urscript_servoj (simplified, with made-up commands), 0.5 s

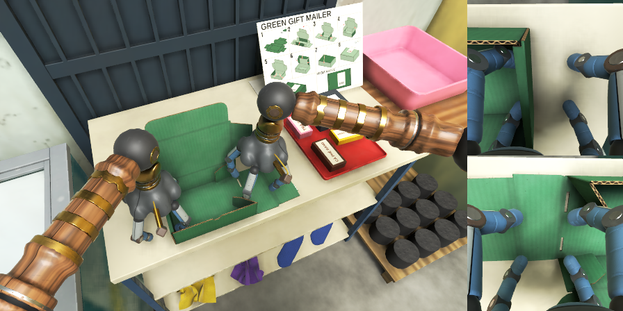R joints 39 55 -82 90 58 -91 10, 709 -131 858, 2 12 -99, 80 59 9, 91, tips 0 -54 179, 54 0 179, 1 56 179, -55 0 179. L joints 32 65 -91 80 62 -87 -5, 748 147 843, 2 5 -100, -59 81 3, 93, tips 0 55 179, 56 2 179, 0 -58 179, -55 0 179. Torso joints 394. Base. Camera 362 152 1530, 53 -33 -78, -53 -85 0
right: servoj([0.6816, 0.9566, -1.4367, 1.5744, 1.0176, -1.5814, 0.1782])
right: rq_move(137)
right: set_thumb([0.000, -0.054, 0.179])
right: set_index([0.054, 0.000, 0.179])
right: set_middle([0.001, 0.056, 0.179])
right: set_ring([-0.055, 0.000, 0.179])
left: servoj([0.5575, 1.1282, -1.5829, 1.3973, 1.0869, -1.5113, -0.0792])
left: rq_move(134)
left: set_thumb([0.000, 0.055, 0.179])
left: set_index([0.056, 0.002, 0.179])
left: set_middle([0.000, -0.058, 0.179])
left: set_ring([-0.055, 0.000, 0.179])
set_torso([0.394])
set_base([0.000, 0.000, 0.0000])

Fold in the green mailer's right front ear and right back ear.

right: servoj([0.6965, 0.9517, -1.4468, 1.6030, 1.0153, -1.5926, 0.1962])
right: rq_move(135)
right: set_index([0.056, 0.001, 0.180])
right: set_middle([-0.001, 0.057, 0.179])
left: servoj([0.5384, 1.1246, -1.6020, 1.3788, 1.0675, -1.5151, -0.0630])
left: rq_move(153)
left: set_index([0.063, -0.008, 0.181])
left: set_middle([0.002, -0.052, 0.179])
set_torso([0.393])
set_base([0.000, 0.000, -0.0003])
